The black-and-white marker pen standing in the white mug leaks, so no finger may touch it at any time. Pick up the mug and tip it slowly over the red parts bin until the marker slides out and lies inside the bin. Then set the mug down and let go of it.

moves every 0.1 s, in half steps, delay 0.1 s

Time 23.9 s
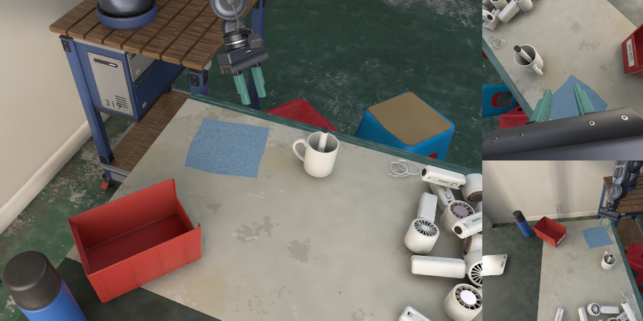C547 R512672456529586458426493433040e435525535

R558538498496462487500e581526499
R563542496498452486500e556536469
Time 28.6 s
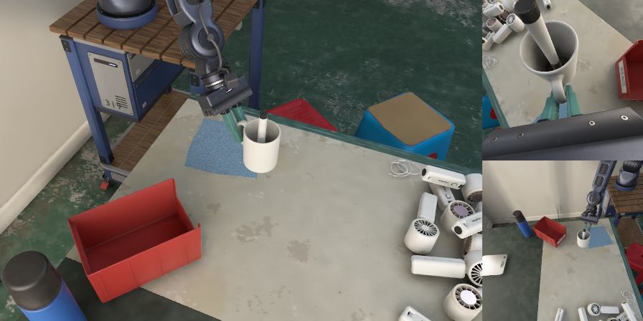C547 R502676426539581456425500434014e441534524

R373488416498528501500
R373490416498526501500
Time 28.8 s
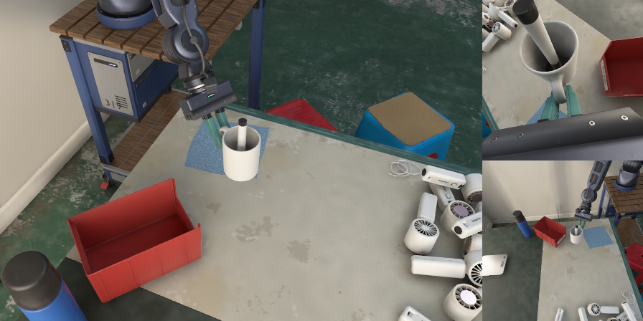C547 R492675419535581453419501441014e438533523

R377492415500522500500
R378494417499518498500
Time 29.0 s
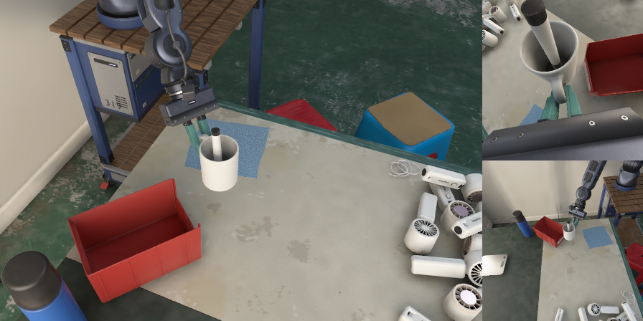C547 R479674411530581450414500448014e437534521

R385496421500514500500
R394496431e481518470
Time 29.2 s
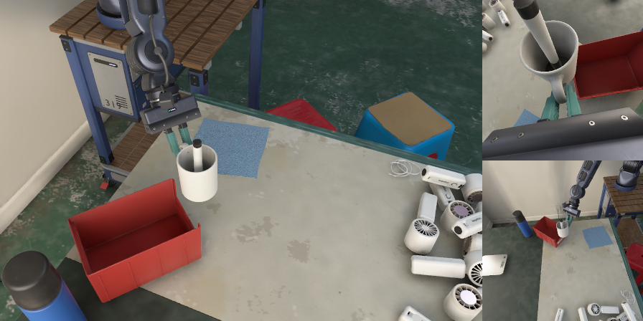C547 R471674406529581449413501451014e437535520

R417498445498504501500e482516474
R438496460
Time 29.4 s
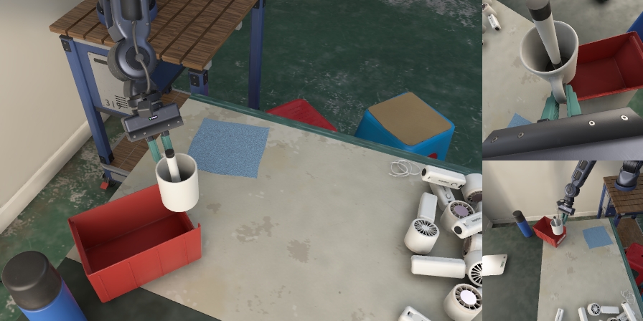C547 R463674400527581449412501453014e435537518

R466498477498502499500
R484498488
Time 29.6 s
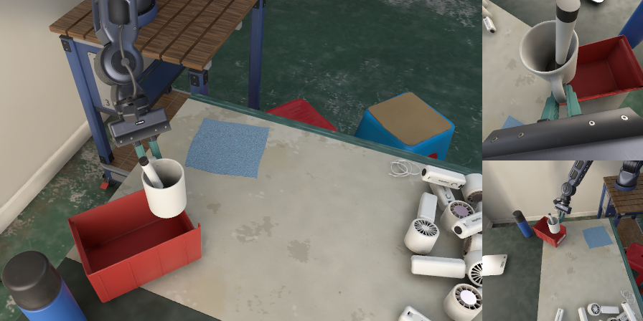C547 R458674397527581448411500454014e434538516

hold
hold
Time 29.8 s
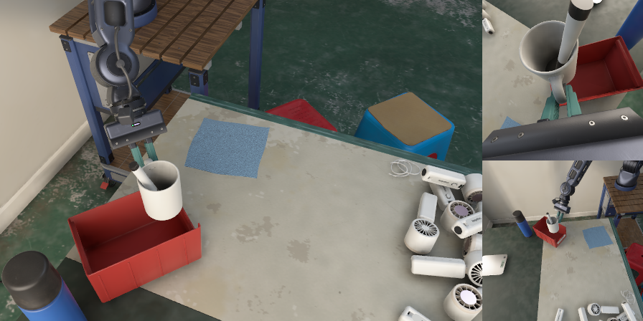C547 R457674396527581448411500454014e433538515

hold
hold
R500496500
hold
R500494500
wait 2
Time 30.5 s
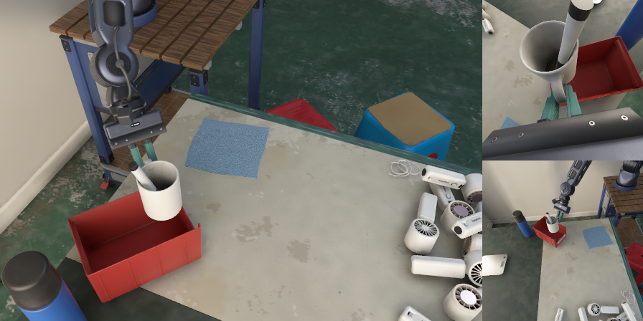C547 R457674396527581448411500454014e433538515

hold
R504494501501502496500
R509492504503506489500
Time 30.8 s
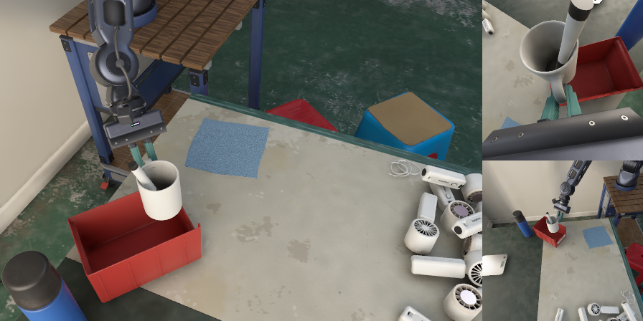C547 R457674396527581448411500454014e433538515

R514486506507510481500
R519484507513514473500
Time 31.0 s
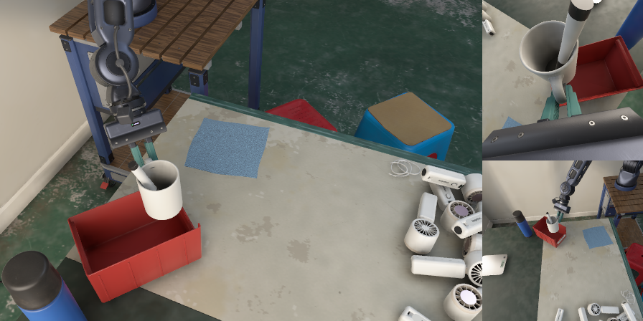C547 R458674397529581448410504456014e433538515

R522480510516516468500
R524480510518518463500
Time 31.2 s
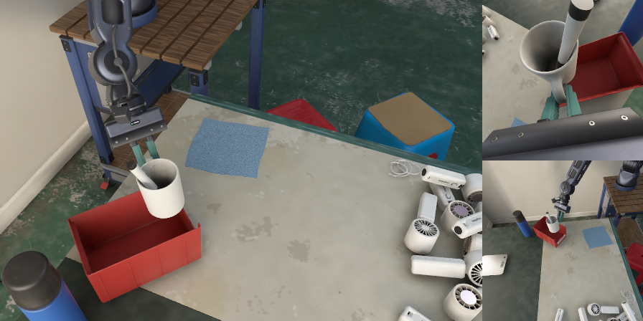C547 R459673397531581450409510459014e433538516

R522480510520520463500
R522480510522520462500
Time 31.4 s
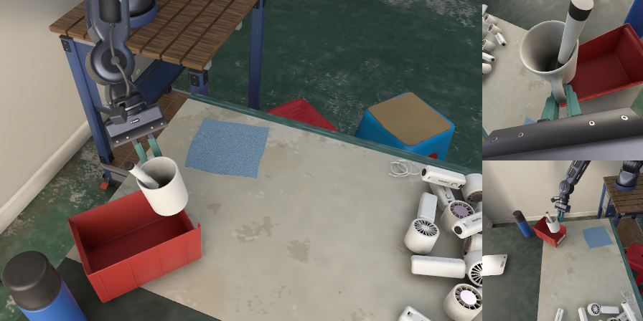C547 R461671398537580452409520464014e432537516

R522480510525518464500
R519480509525518466500
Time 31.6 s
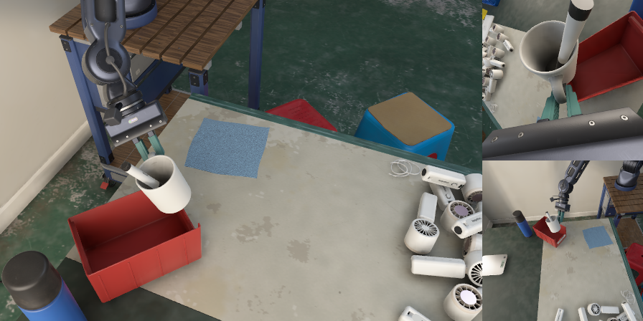C547 R462670399543579455410532471014e431537515

R516482506527518465500
R514482506528518467500
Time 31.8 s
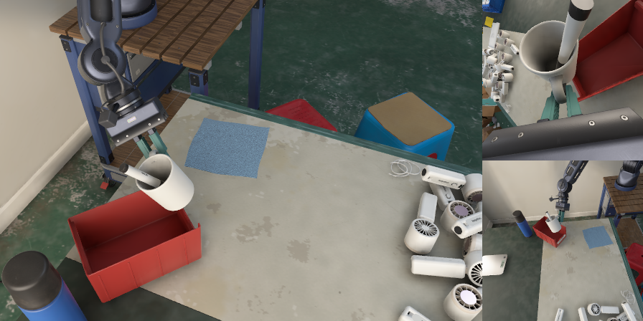C547 R464668400549577460413545480014e430538515

R514484504528518467500
R512484505530516466500
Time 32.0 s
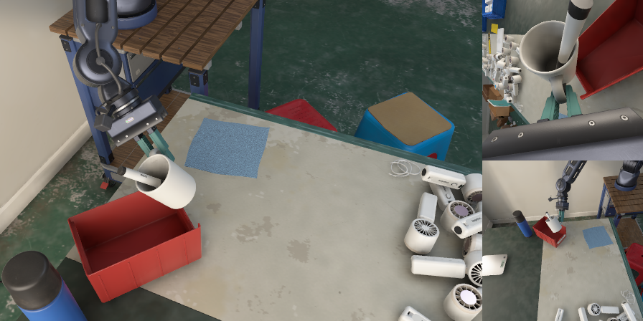C547 R465667400553576462416553487014e429538514

R509486502530516466500
R506486500532516468500
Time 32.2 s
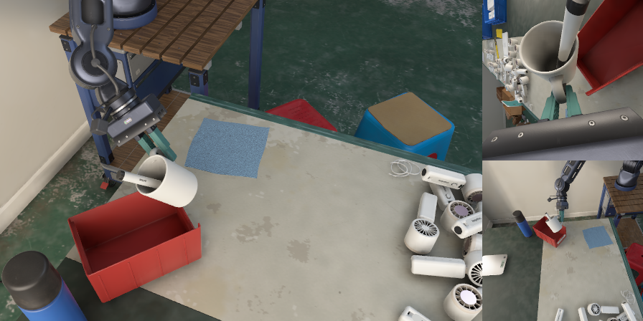C547 R467666400558574466421561496014e428539513

R506488498533514470500
R504490499533512470500
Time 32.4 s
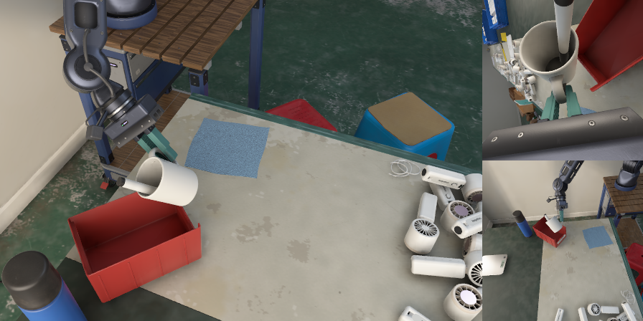C547 R467665400564571470427568505014e427540511

R499492498533512470500
R499490496535512469500
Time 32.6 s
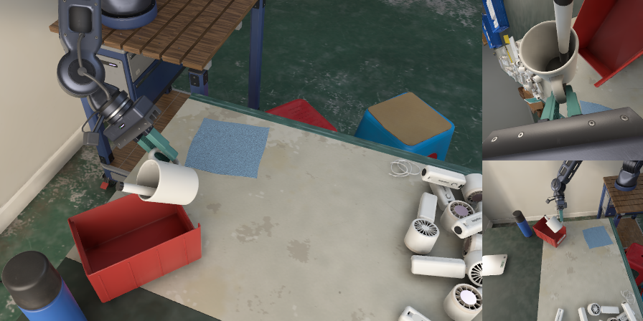C547 R467665400569568474433573515014e426541509

R496492495535510471500
R496494493537508470500e483534463
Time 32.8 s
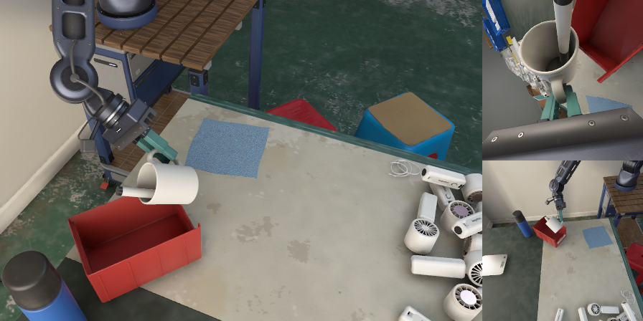C547 R468664400573564478440576524014e424543507

R495496491537506470500
R491496490537506470500
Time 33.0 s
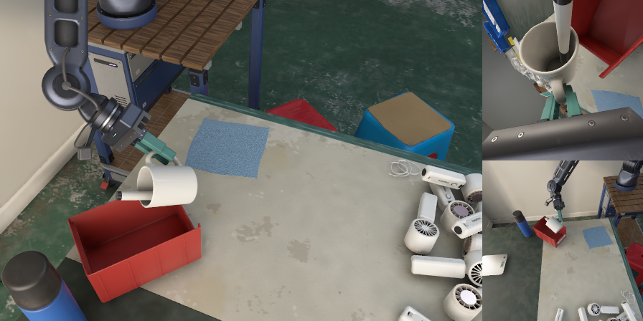C547 R467664400578560483447578534014e422546504

R489498491538506472500
R489498491538504472500
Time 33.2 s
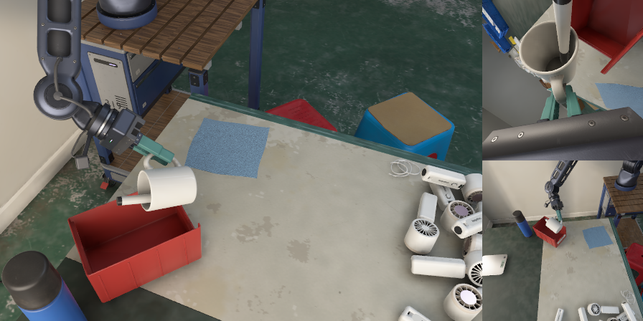C547 R467663399583555488454578543014e421549500

R488498489536502473500
R488496487534500473500
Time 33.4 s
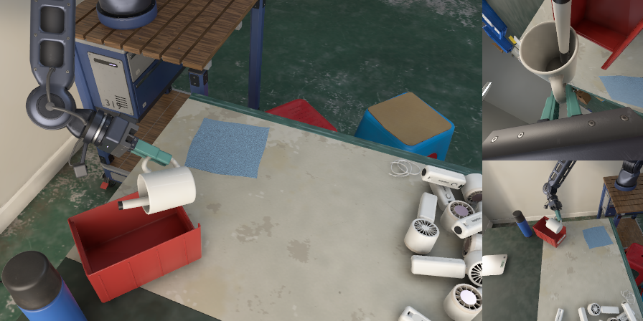C547 R466663398586550493461576552014e419552497

R488494487533500476500
R488490489529500479500
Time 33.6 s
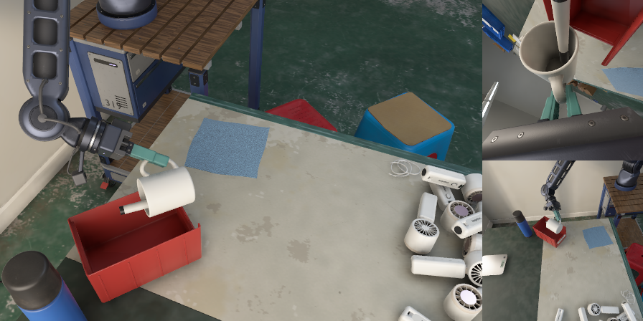C547 R465663397590544497467573560014e416556494

R488488489527500480500
R488488489525498480500
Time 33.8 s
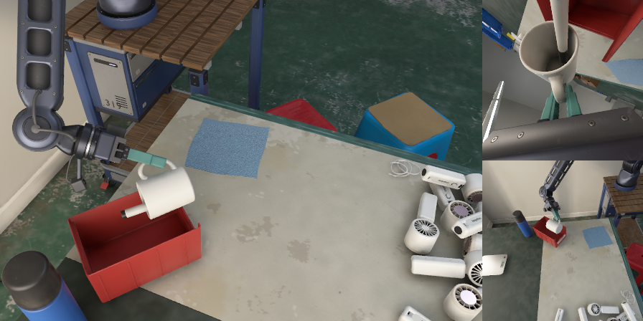C547 R464663396592538501471569566014e414559491

R490490488525498480500
R490490488524496483500
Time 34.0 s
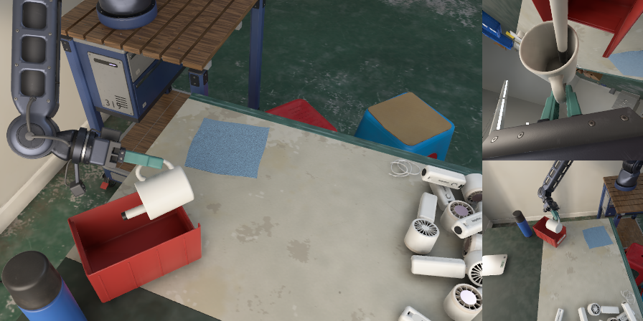C547 R463662395594533504474565571014e412562489

R491490490522496483500
R491490490522496483500
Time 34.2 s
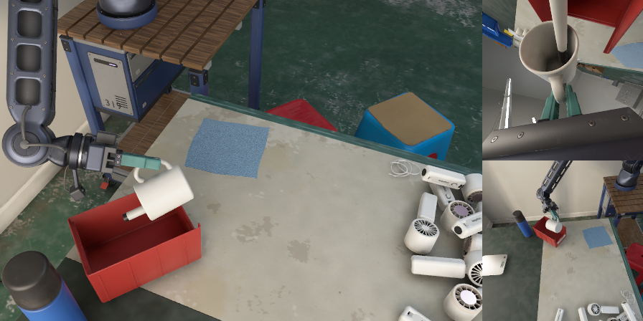C547 R462661394596528507477561576014e410565487

R491490490520496484500
R491492490520496484500
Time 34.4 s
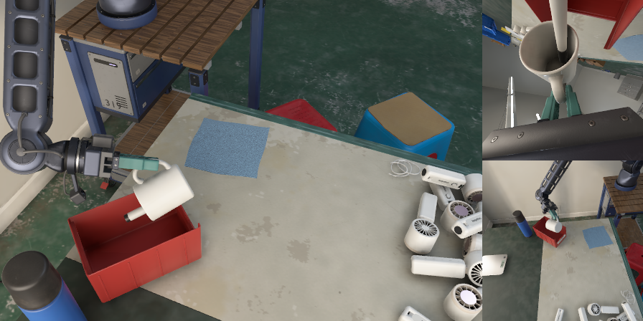C547 R462660394597523510478557579014e409567485

R491492490520496484500
R488496489523496485500
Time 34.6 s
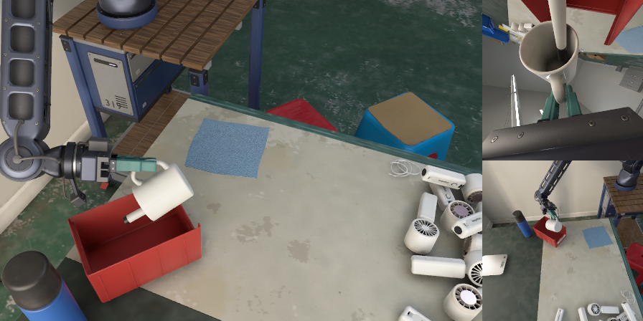C547 R461660393598518512480553582014e407570483

R488494487520494484500
R488496489520494484500
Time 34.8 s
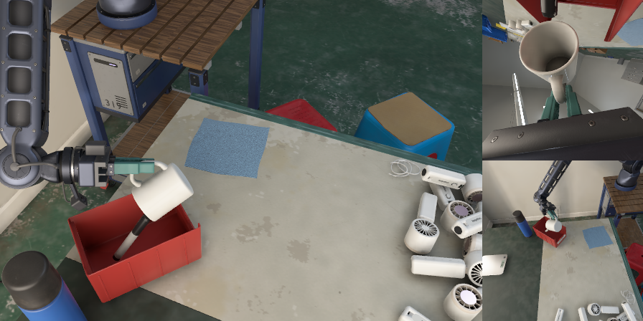C547 R460659392598513514481549585014e405573481

R491496490516494485500
R491496492515496487500
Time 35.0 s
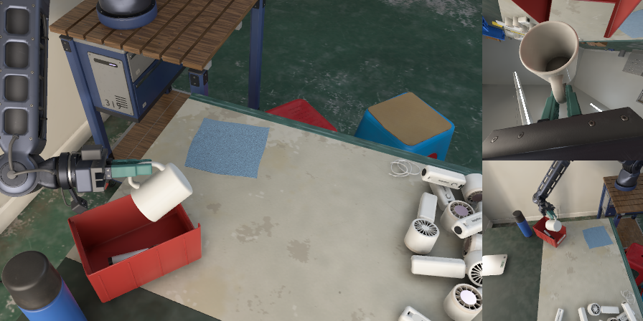C547 R459659391598508517481545588014e404577479

hold
hold
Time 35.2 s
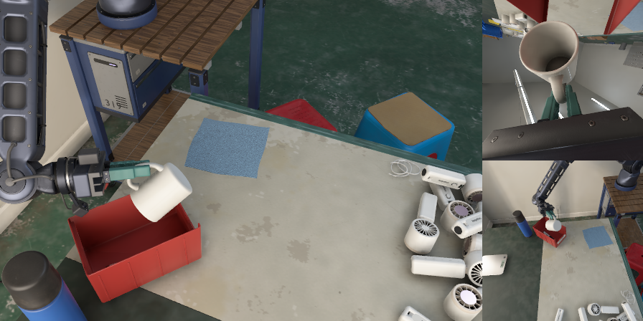C547 R459659390598504518482541589014e403579478

hold
hold
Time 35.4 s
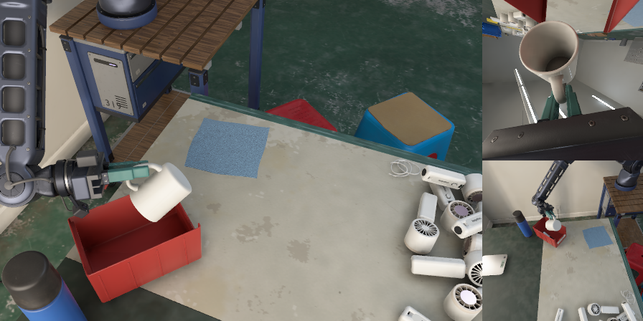C547 R458659390598502519482540590014e402580477

hold
hold
R500500500
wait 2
R504500505494502502500
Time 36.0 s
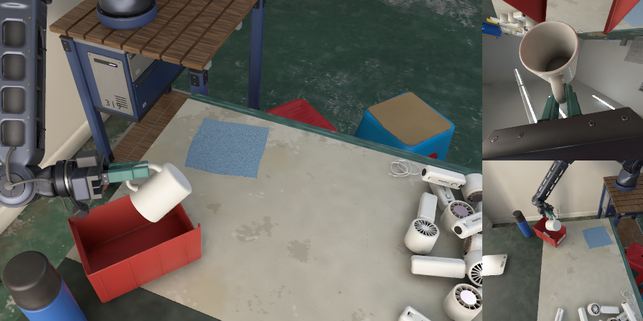C547 R458659390598502519482540590014e402580477

R507500510487504504500
R516500520475508507500
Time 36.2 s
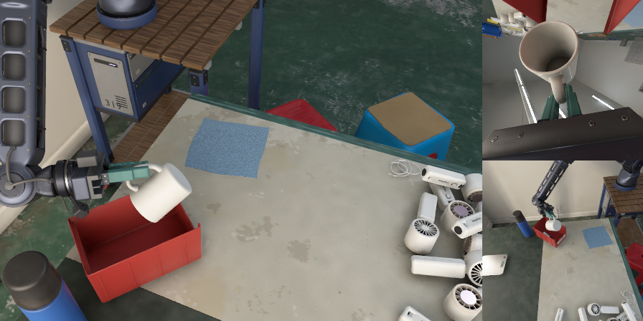C547 R458659390598503518482541590014e402580477

R522502527464512513500
R533506536454512515500
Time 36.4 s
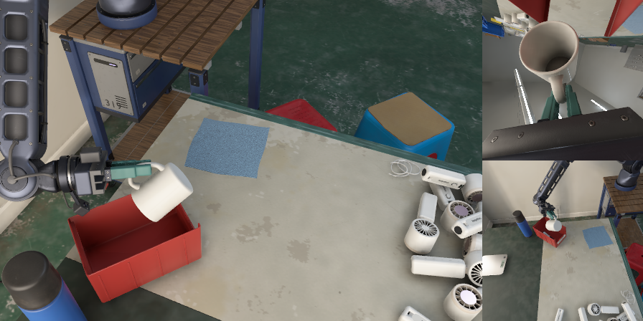C547 R460660392599506515483547587014e403578479

R542510544449510517500
R551514552447506518500
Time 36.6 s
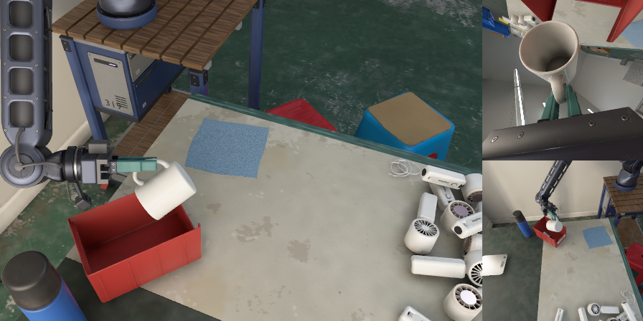C547 R462660394599512511484557581014e405572482

R556516557445504520500
R565516560445500520500
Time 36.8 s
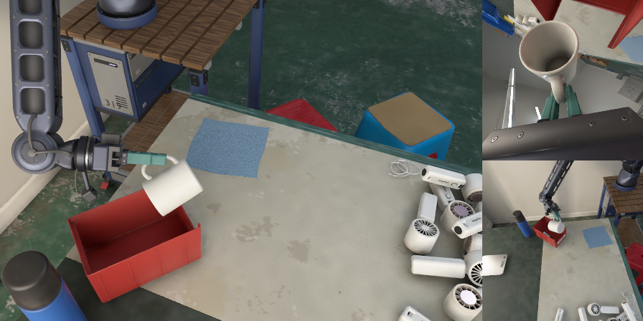C547 R466662399598519506483568572014e408566485

R570516563445498520500e554438551
R575516566445494520500
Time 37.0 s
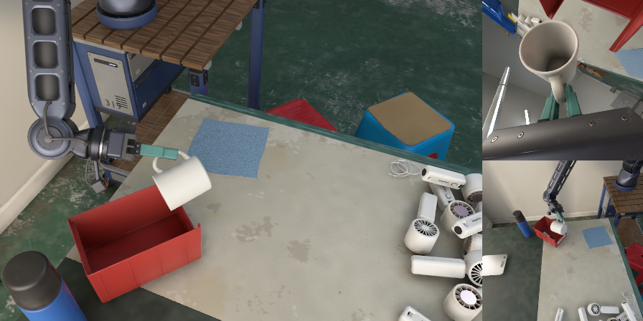C547 R472663403597525502478577561014e411561489

R578514569445492520500
R583510570445488520500
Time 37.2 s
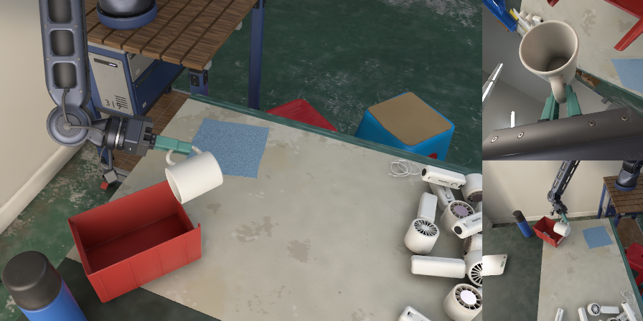C547 R478665409595531500473583548014e416556494

R585508571447484520500
R588506572447482520500
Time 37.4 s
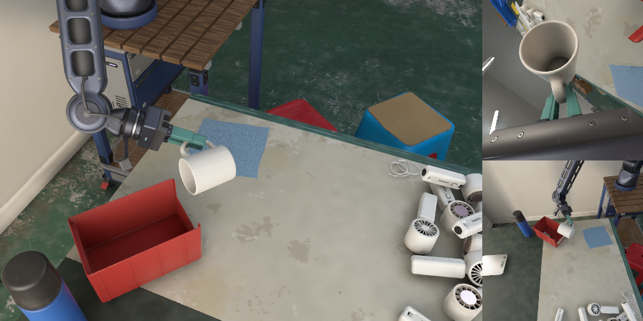C547 R485666414593536497467588534014e420552498

R590506572450480521500
R590506572450478521500
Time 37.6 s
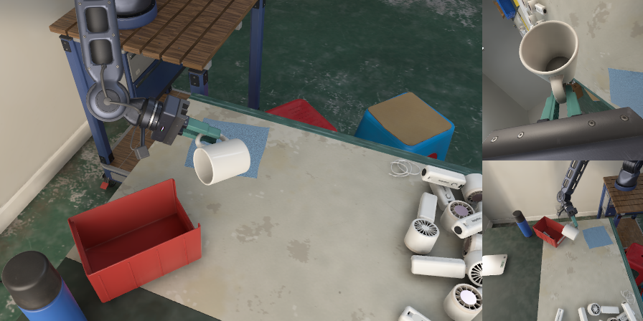C547 R492666420591541496460590519014e424548502

R589508570450476521500
R587512568452474520500
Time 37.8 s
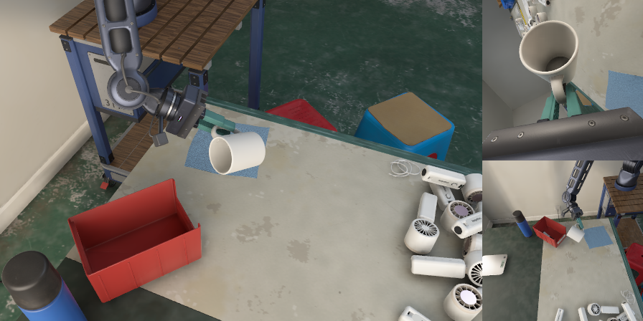C547 R499667426588546496454589504014e428545506

R586514567452474522500
R585518563454472522500
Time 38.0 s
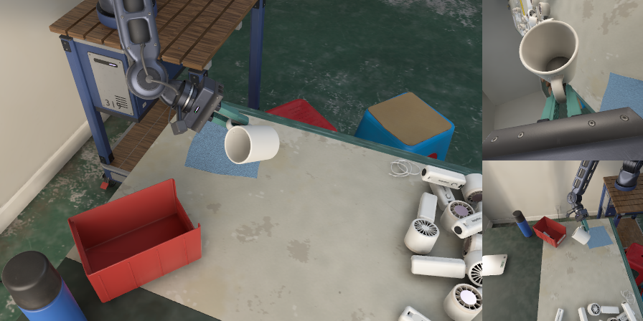C547 R507668431586551496449585489014e432542510

R582518559454470522500e556484542
R578524554455468524500e556490536
